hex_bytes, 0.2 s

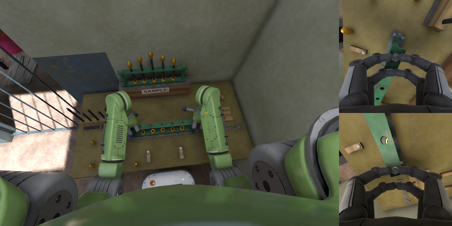R 145 758 311, 0 100 0, 19 0 98, 11, tips 19 -14 130, 18 13 130, -18 7 128, -18 -6 128. L -190 759 285, 0 100 0, -43 0 90, 11, tips 19 14 131, 18 -14 131, -18 -5 129, -18 5 129. Base. Camera 878, 0 90 43, 100 0 0

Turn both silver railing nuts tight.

7F77EE8017FB8008D3FFF800800800800800800800800800800800800800800800800800800FFF800800800800800800800800800800800800800800800
